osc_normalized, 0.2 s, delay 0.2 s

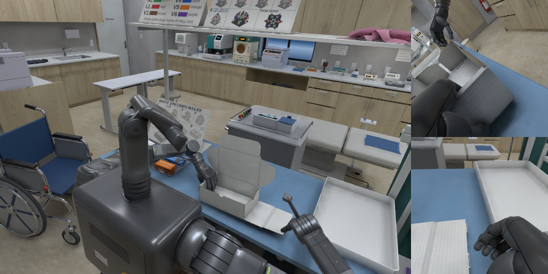R 449 -294 90, 21 49 -85, 90 -43 -2, 40, tips 15 19 124, 21 74 125, 4 74 125, -13 75 122, -27 77 109. L 507 119 24, -6 -20 -98, 24 95 -21, 3, tips 16 -44 122, 21 -64 125, 4 -60 125, -12 -57 121, -27 -61 109. Base. Camera -287 -373 788, 75 48 -45, 56 -83 4

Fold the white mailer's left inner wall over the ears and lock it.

[0.001, -0.001, -0.003, 0.006, -0.004, -0.005, 0.16, 0.000, 0.000, 0.000, 0.000, 0.000, 0.000, 0.000, 0.000, 0.000, 0.000, 0.000, 0.000, 0.000, 0.000, 0.000, 0.002, 0.005, 0.001, -0.004, -0.005, 0.001, 1.00, 0.000, 0.000, 0.000, 0.000, 0.000, 0.000, 0.000, 0.000, 0.000, 0.000, 0.000, 0.000, 0.000, 0.000, 0.000, 0.000, 0.000, 0.000]
